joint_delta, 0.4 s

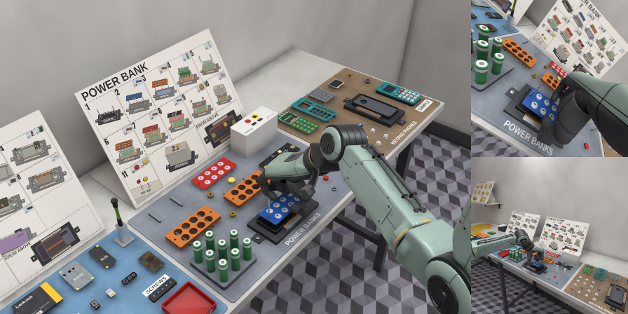R joints 17 -5 101 16 -63 -32, 530 -70 855, 0 -4 -100, 98 19 -1, 24, tips 22 26 129, 22 86 130, 8 52 84, -13 50 74. Torso joints 780. Base. Camera -53 497 1665, 62 -46 -64, -62 -79 -3

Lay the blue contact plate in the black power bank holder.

R500500476503526493485t500503499i501496499m500500500r500500500
